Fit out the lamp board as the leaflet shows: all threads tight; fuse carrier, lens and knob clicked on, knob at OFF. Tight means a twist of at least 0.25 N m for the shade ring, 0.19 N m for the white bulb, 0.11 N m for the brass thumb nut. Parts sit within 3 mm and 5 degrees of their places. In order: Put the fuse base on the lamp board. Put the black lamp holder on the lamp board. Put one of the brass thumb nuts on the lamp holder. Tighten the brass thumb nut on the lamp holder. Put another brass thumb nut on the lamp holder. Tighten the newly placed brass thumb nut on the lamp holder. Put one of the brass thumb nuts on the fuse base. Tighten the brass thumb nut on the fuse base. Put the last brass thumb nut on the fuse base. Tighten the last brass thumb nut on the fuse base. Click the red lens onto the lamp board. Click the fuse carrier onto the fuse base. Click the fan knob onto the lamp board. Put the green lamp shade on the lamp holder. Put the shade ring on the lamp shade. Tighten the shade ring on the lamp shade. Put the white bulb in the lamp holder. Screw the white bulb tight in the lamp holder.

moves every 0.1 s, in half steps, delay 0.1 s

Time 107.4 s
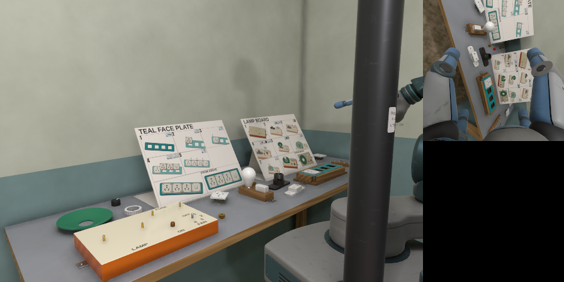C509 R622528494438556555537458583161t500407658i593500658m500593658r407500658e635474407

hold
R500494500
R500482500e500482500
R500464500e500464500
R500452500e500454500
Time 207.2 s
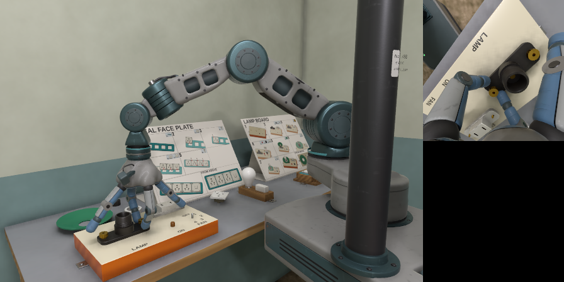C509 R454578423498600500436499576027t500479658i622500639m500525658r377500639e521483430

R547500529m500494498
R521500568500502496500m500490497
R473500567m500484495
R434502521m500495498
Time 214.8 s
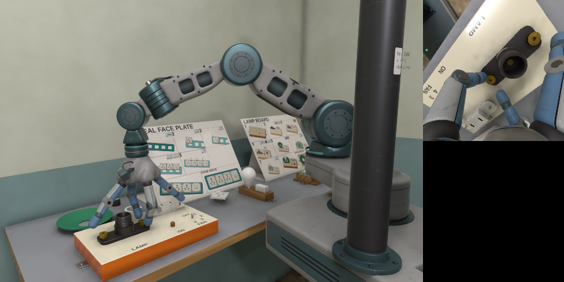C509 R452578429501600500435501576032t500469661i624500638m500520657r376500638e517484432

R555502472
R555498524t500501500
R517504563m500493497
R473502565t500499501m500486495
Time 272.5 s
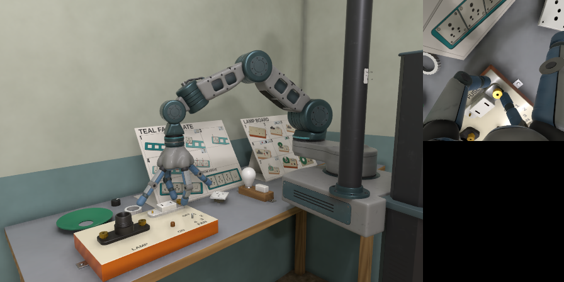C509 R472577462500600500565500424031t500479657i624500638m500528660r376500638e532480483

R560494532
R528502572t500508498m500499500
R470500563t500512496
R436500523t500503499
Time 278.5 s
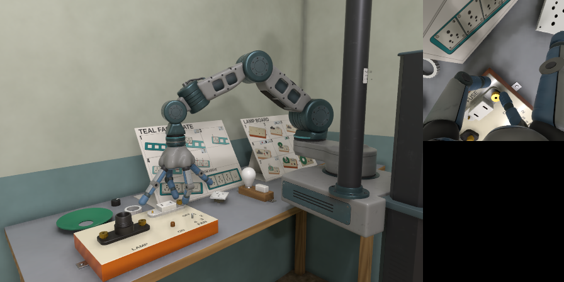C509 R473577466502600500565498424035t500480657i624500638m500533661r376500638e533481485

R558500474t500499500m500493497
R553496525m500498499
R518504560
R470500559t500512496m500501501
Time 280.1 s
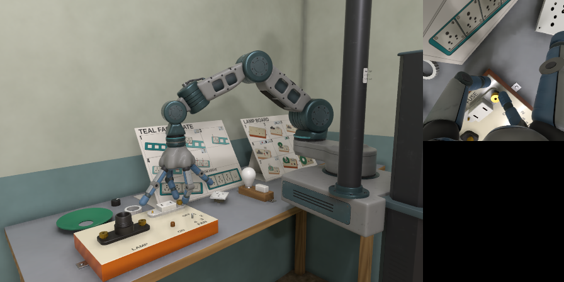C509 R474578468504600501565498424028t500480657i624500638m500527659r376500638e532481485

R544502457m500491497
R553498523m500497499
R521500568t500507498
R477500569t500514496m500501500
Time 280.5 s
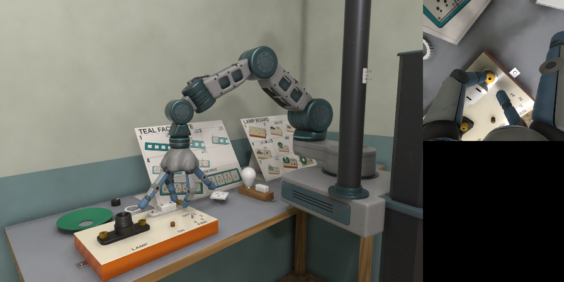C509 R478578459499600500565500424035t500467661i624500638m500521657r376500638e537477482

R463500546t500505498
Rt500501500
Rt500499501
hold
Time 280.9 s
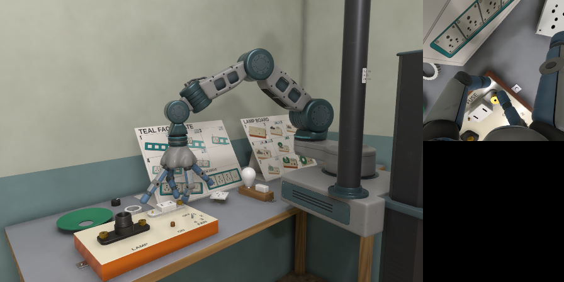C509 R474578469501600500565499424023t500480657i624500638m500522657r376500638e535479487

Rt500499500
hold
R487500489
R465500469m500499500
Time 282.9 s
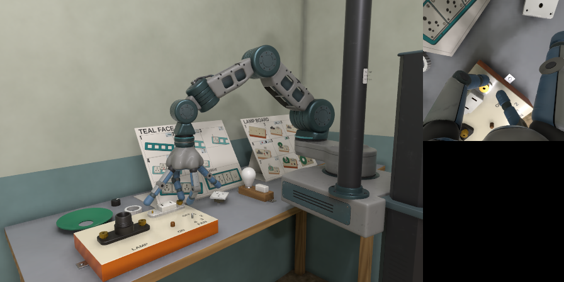C509 R478577462499600499558500419024t500478657i624500638m500521657r376500638e538477484

R492500501500504500500t500499500
Rt500498500
Rt500499500
hold
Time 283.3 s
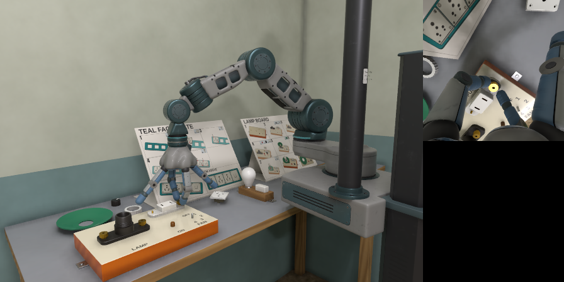C509 R475577462500600500553500415024t500479657i624500638m500521658r376500638e535479483

R502498502500502500500t500504501m500495500
R502498502500510500500
R500500500500516500500t500505500m500495500
Rt500506500m500495500
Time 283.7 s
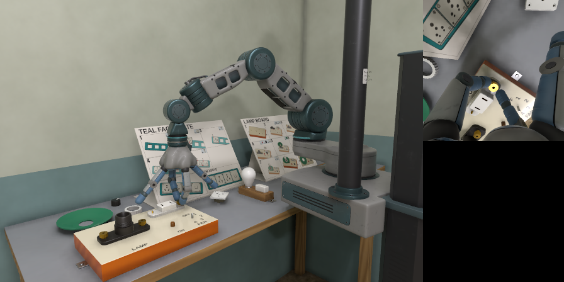C509 R475577462500600500551500414018t500481658i624500638m500518658r376500638e535478483

R500500500500504500500t500506500m500500499
Rt500505497i499500501m500491495r501500501
Ri498500502r502500502
R502506498t500506497i497500503m500488496r503500503
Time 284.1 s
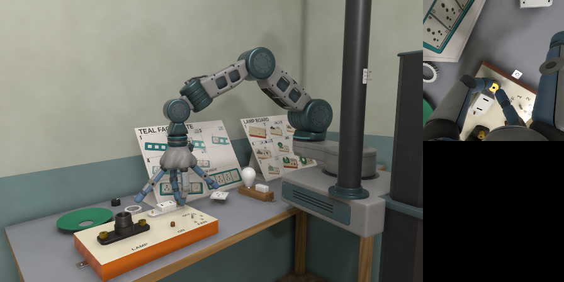C509 R475577462500600500546500411013t500485658i624500638m500517658r376500638e535478483

R500508500500502500500m500491497
R500508502500510500500t500506498i498500502m500493498r502500502
R500510502500520498500m500494498
R500510500500526498500
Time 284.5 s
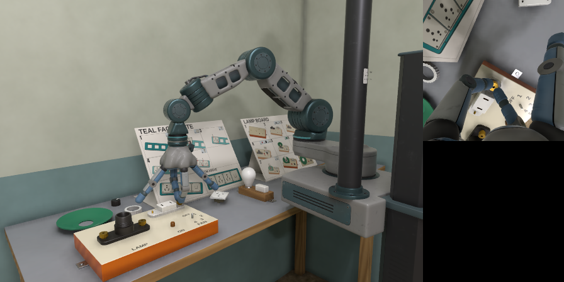C509 R475577461500600500544500410006t500487657i621500641m500512656r379500641e535478483

R500510500500526500500
R500510500502526500500t500504498i498500501m500494497r501500501
R500510500502528500500t500505498i498500502m500492496r502500501
R500510500500528498500i497500502m500491496r502500502
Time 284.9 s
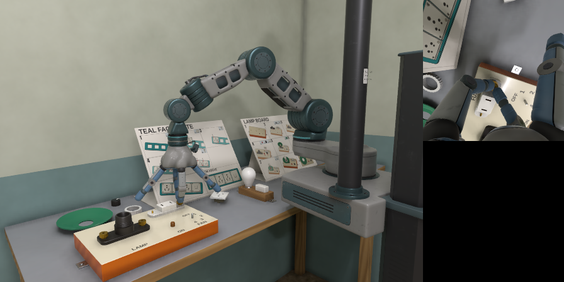C509 R475577461500600500526500403002t500490655i620500642m500510655r380500642e535478483

R500510502500524500500t500505498i495500504m500490495r503500502
R500512502500516500500t500506497i496500503m500489494r505500504
Rt500507496i495500504m500488493r504500503
Ri496500503m500487492r505500503
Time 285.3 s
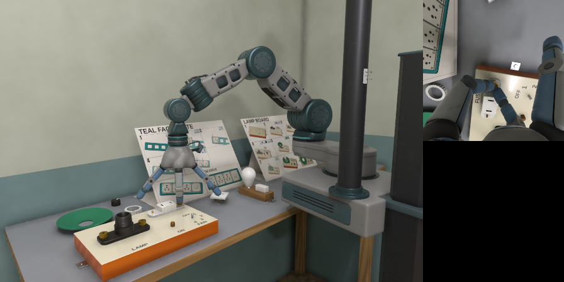C509 R475577461500600500511500401002t500490656i616500645m500510656r383500644e535478483

Rt500508496m500486492r504500502
R500510502m500485492r503500502
R500506502t500504498i502500498m500491495r498500499
R500502502t500495500i508500494m500502499r493500495
Rt500489502i511500491m500510502r489500492
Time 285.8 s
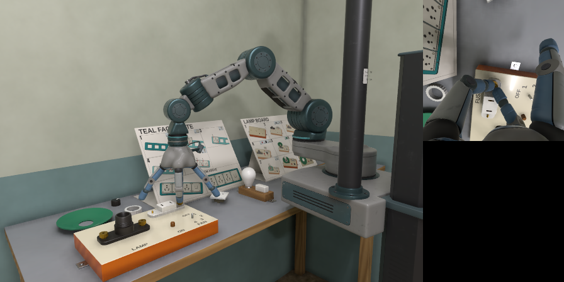C509 R475577461500600500509500400002t500490655i612500648m500510656r388500648e535478483

R498500502500500500500t500488502i510500492m500512502r490500492
Rt500489503m500513503
Rt500497501m500509502
R500500500500496500500m500502500
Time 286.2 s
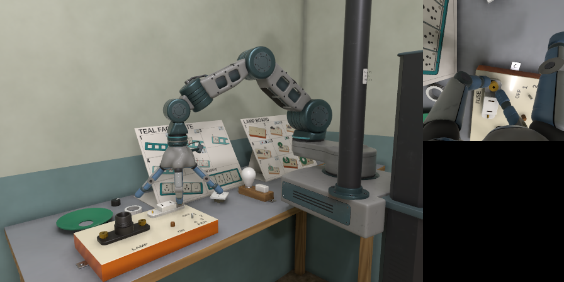C509 R475577462500600500510500400024t500478657i623500639m500520657r377500639e535478483

R500500500500478500500t500502500m500499500e502508502
R500502500500460500500m500498500
R502502500500450500500
R500500500500452500500
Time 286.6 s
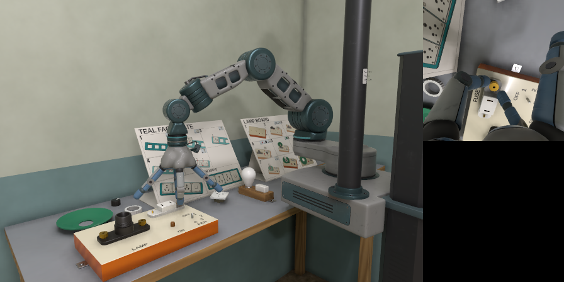C509 R475577462500600500525500403025t500478658i624500638m500523658r376500638e535479483

R500500500500470500500
hold
hold
Rt500505500m500495500
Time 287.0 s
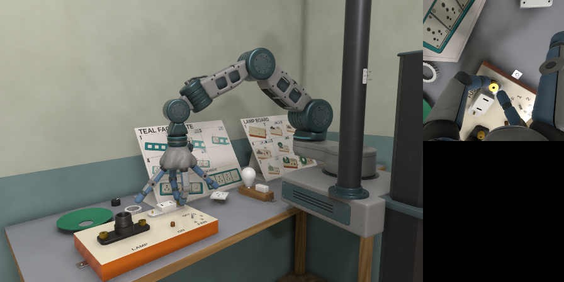C509 R475577462500600500546500411025t500479658i624500638m500522658r376500638e535479483

R500500500500500500500
Rt500506500m500494500
Rt500506500m500494500
Rt500504498m500494497
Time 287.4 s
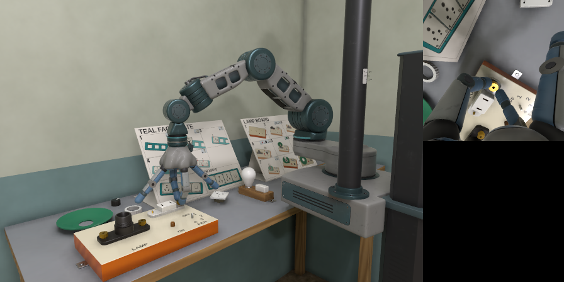C509 R475577462500600500546500411016t500483658i624500638m500518658r376500638e535479483

R500502500t500505497i498500502m500491495r501500501
Rt500507496i497500502m500488494r502500502
Ri497500503m500490496r503500503
Ri497500503
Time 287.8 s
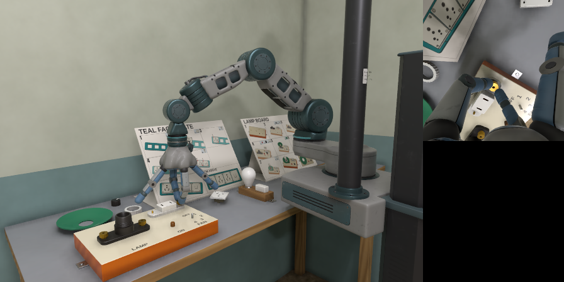C509 R475577462500600500546500411011t500486657i622500640m500515657r378500640e535479483

Ri496500504m500492497
Rt500503499i498500502m500494497r501500501
R502508502t500504499m500493497r502500501
R502512502500502500500t500505498m500492496r502500502
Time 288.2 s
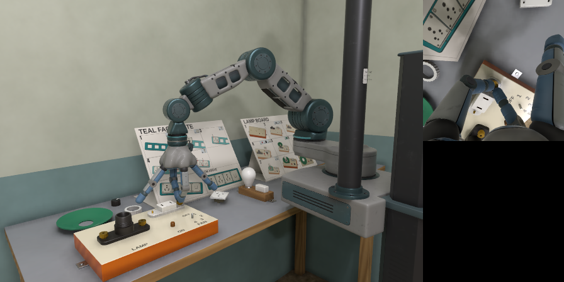C509 R475576461500600500546500411002t500490655i619500643m500511655r380500641e535479483

R502512502500512500500i499500500m500491495r503500502
R502512502500520498500t500506497i499500501m500490494r505500504
R500512500500526498500t500507497i498500502m500488494r504500503
R502512500500528498500t500507496i495500504m500487493r505500504
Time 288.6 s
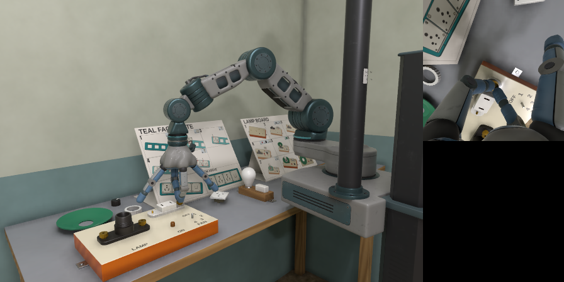C509 R475576461500600500538500407002t500490655i618500643m500511655r384500645e535478483

R502512500500526498500t500508496i497500502m500486492r504500503
R502512502500526498500
R502512502500528498500t500510495i498500501m500484491
R502512500502526500500t500510494i496500503m500483490r502500501
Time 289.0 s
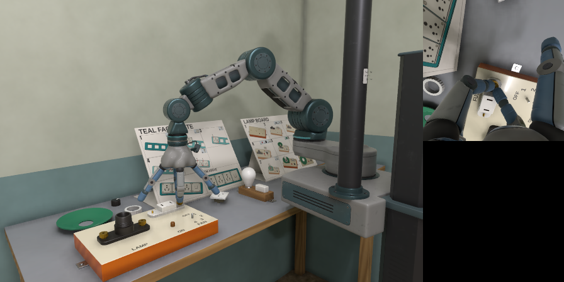C509 R474576461500600499521499402002t500490655i614500646m500511656r388500648e535478483

R502512500502516500500t500511494i494500504m500482489
Rt500512493m500481488r503500502
R502512502500502498500m500480488r504500502
Rt500513492i496500502m500479486r505500503
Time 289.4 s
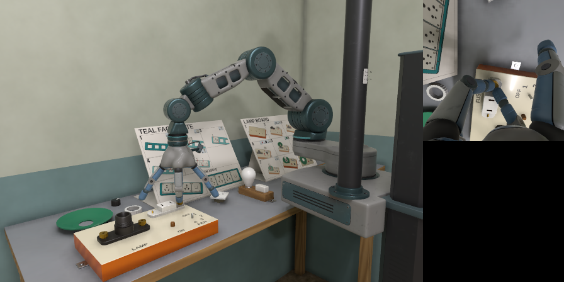C509 R474576461499600500510500400002t500490655i609500650m500510655r390500649e535478483

Rr503500502
R502508502t500508495i502500499m500486491r497500498
R502504502500500498500t500497499i511500492m500500498r488500492
R502502502t500489502i514500490m500510502r486500490
Rt500488503i513500490m500512503r486500489
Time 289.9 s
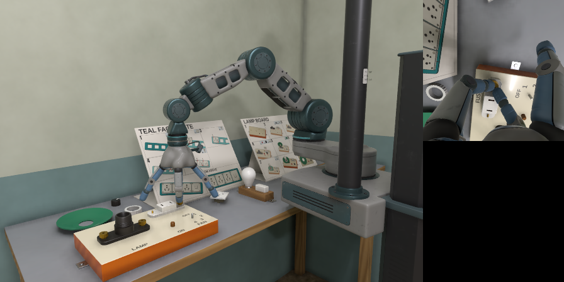C509 R475576461500600500510500401002t500490655i610500649m500511655r390500649e535478483

Rt500489503m500513504
Rt500496501i505500496
R500498500t500497500m500504500
R500484500t500499500
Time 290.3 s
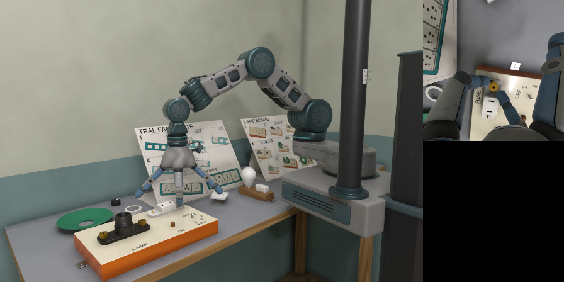C509 R475577462500600500510500400027t500477658i622500639m500523658r377500639e535478483

R500468500500500502500
R505454506501506506500
R509446513499514512500
R516444522498520518500
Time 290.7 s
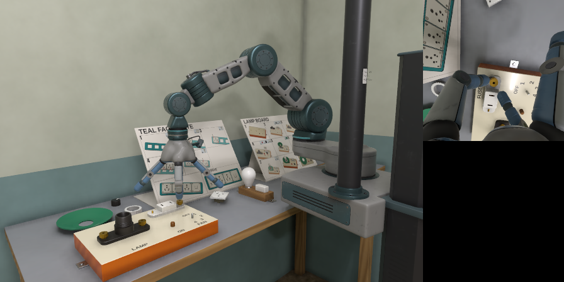C509 R475572462499600500509500400029t500476658i624500638m500524657r376500638e538475484

R521454530498520520500
R514472521499514512500
hold
hold
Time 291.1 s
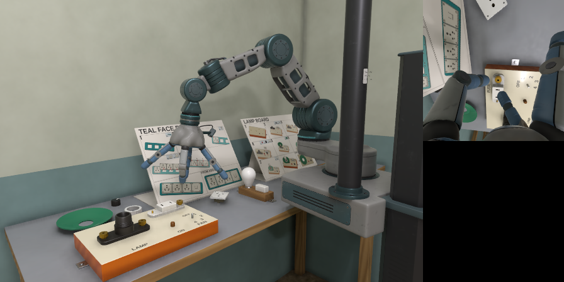C509 R478561467486599500495499400030t500476658i624500638m500524657r376500638e550468489

hold
Rr503500502
Rr513500511
Rr514500511
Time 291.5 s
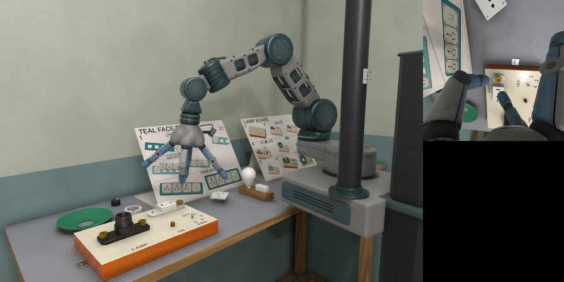C509 R478561467486599500495499400030t500476658i624500638m500524657r376500638e550468488

Rr515500510
Rr515500510
Rr516500509
Rr516500508
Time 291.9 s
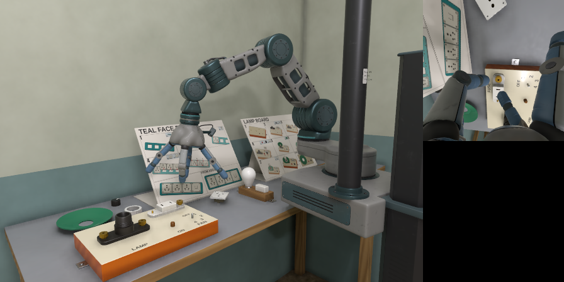C509 R478561467486599500495499400030t500476658i624500638m500524657r394500651e549468488

Rr517500507
Rr517500506
Rr517500505
Rr517500504
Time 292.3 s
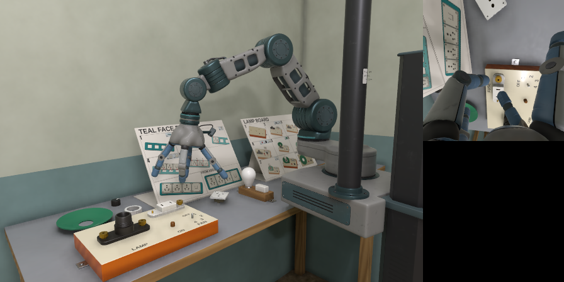C509 R478561467486599500495499400030t500476658i624500638m500524657r413500661e549468488

Rr518500503
R502498504500500502500r518500503
R516490520501506512500r518500502
R530480539502512522500r518500501
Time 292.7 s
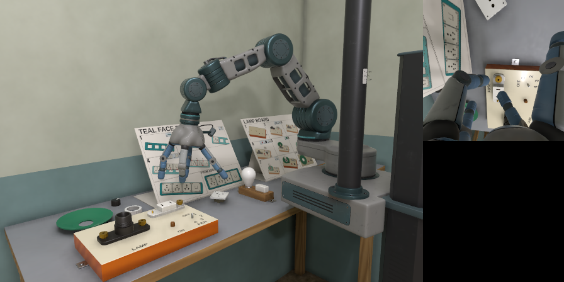C509 R478561467486599500495499400030t500476658i624500638m500524657r434500665e550468489

R544470556502518538500r518500500
R551466565503524548500r518500499
R558462574501530550500r517500498
R559460580498534542500r517500497
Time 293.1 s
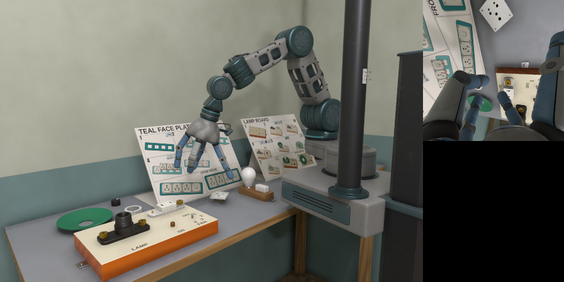C509 R484557476466594504485498401030t500476658i624500638m500524657r453500666e570460494

R555456587495536525500r517500496e601482524
R553454589493540509500r517500495e585488521
R554452591490544503500r516500495
R552452591490544501500r516500494
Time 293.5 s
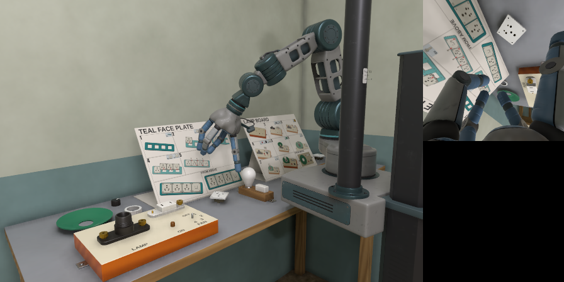C509 R496547494445583514461490408030t500476658i624500638m500524657r473500663e593456500

R552452593490544501500r516500493
R552452593490546503500r515500492
R552454593490546503500r515500491
R552452593492544503500r514500491
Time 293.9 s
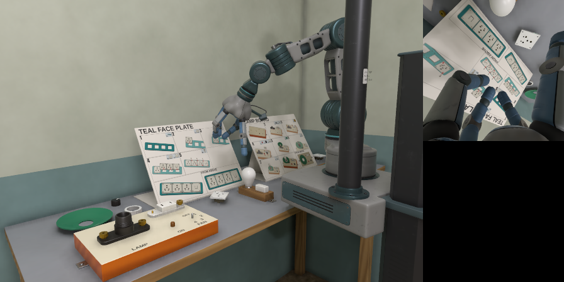C509 R509535516450583526431481430030t500476658i624500638m500524657r494500655e607454503

R552452593494542501500r514500490
R550452591494540497500r513500489
R550452593491538495500r511500490
R549454589491534495500r508500492
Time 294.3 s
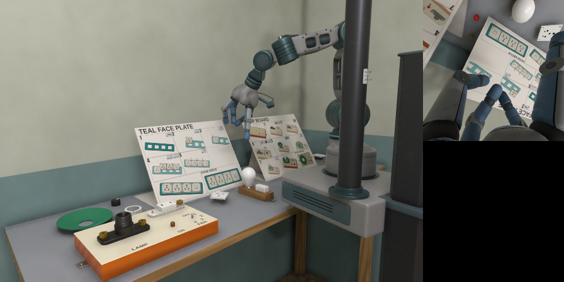C509 R521525536459584536413477455030t500476658i624500638m500524657r511500643e615454503

R542462574494526497500r505500493
R530474553496516500500r503500494
R513486529500508502500r502500495
Rr502500495
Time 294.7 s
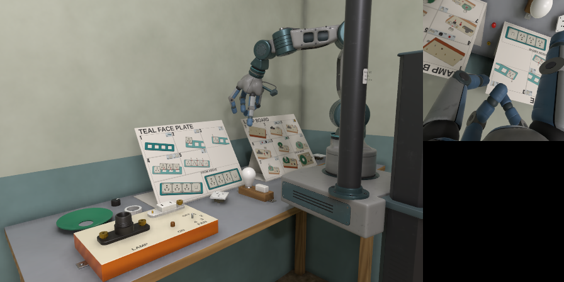C509 R530517552468587538406476474030t500476658i624500638m500524657r519500634e617454503

R498500500r502500495
Rr502500495
Rr502500495
Rr502500495
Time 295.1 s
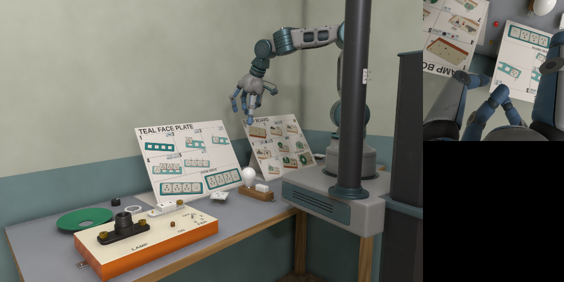C509 R531517553468586539406476475030t500476658i624500638m500524657r522500627e617454503

R500500500i495500505r501500495
Ri486500511r501500495
Ri489500509r501500495
Ri485500510r501500495
Ri485500509r501500495
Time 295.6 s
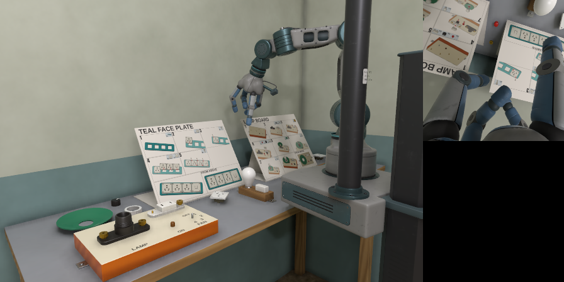C509 R531517553468586539406476475030t500476658i614500647m500524657r524500621e617454503

Ri484500509r501500495
Ri484500508r500500495
Ri483500507r500500495
Ri483500506r500500495
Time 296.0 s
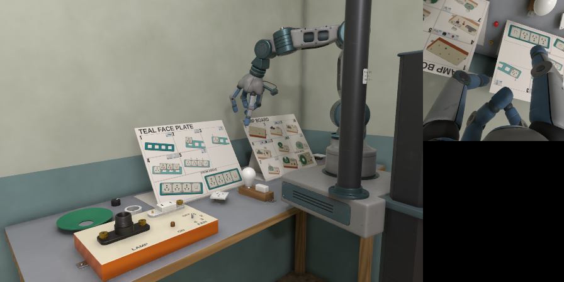C509 R531517553468586539406476475030t500476658i597500657m500524657r525500615e617454503

Ri483500505r500500494
Ri483500504r500500494
Ri482500503r500500494
Ri482500503r500500494
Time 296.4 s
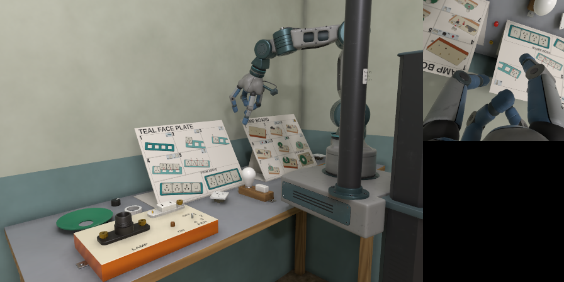C509 R531517553468586539406476475030t500476658i577500664m500524657r525500608e617454503

R497498510500500498500i482500502r499500494
R489496531498500496500i482500501r499500495
R479492554497498494500i482500500r499500496
R471490573497498492500i485500499
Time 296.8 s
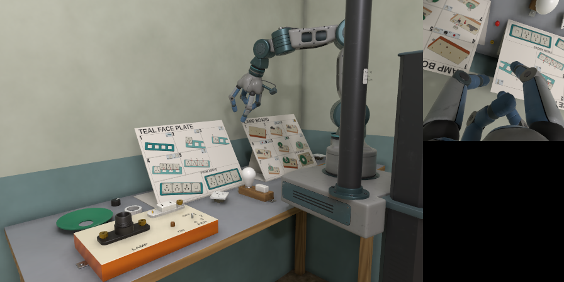C509 R530516556469587538406477475030t500476658i555500666m500524657r524500601e615454504

R469490586499498490500i489500499
R467492592499496490500i492500498
R467496590497496488500i494500498
R469500590497498486500i495500498
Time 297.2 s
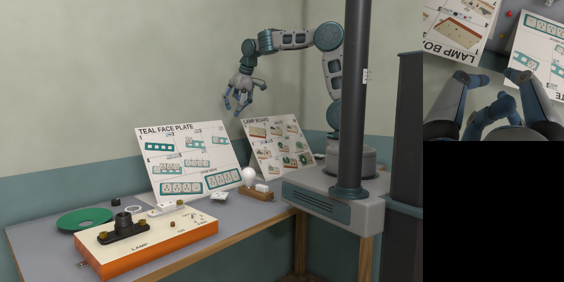C509 R524514571474590536405483474030t500476658i541500666m500524657r523500599e600456512

R470516580499496486500i495500498
R476536563499496488500i495500498
R486550538497498490500i495500498e457528535
R495556515495502492500i495500497e478524522
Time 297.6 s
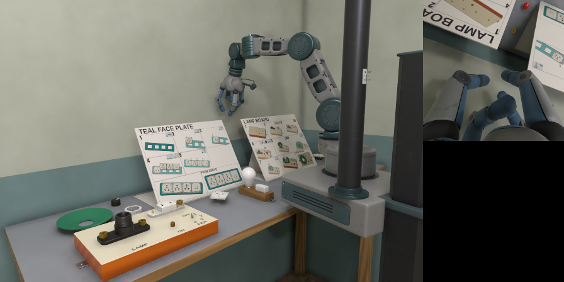C509 R518518590483593531405492471030t500476658i533500663m500524657r523500599e583461523

R500556500493504495500i496500497
R502554496491504495500i496500497
R500552498491502495500i495500497
R500548498491502495500
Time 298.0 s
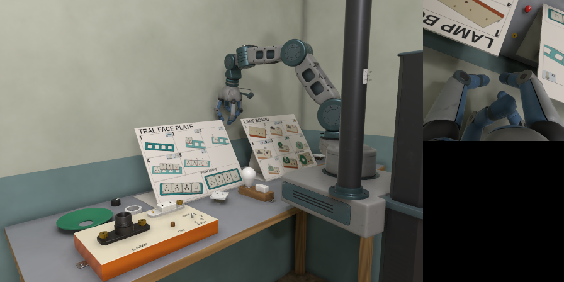C509 R518530592489596526404496473030t500476658i528500660m500524657r523500599e579466528

R502544498491502495500
R502542496489504495500
R502542496489506495500
R502542498489508495500
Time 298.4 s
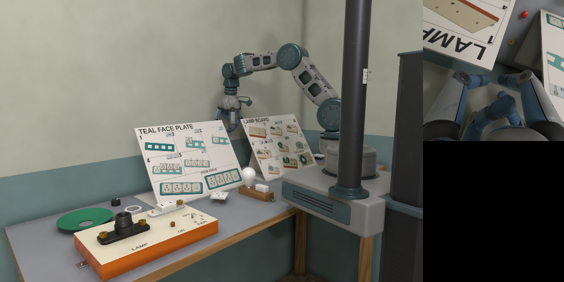C509 R518540591493598520403498475030t500476658i524500658m500524657r523500599e576469531

R504540496489508493500
R504540496487510493500
R504542496487514493500
R503542494487514495500
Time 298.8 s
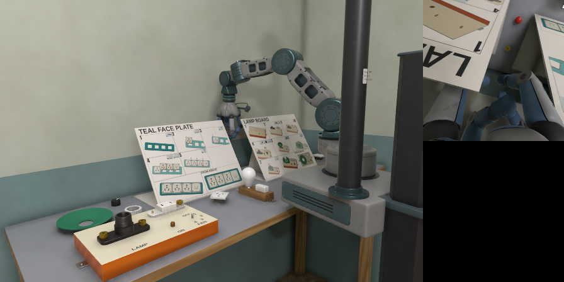C509 R518549590499599512402501482030t500476658i524500658m500524657r523500599e572472534

R503540494489514495500
R505540491489514495500
R505540491489514495500
R505538491490514497500
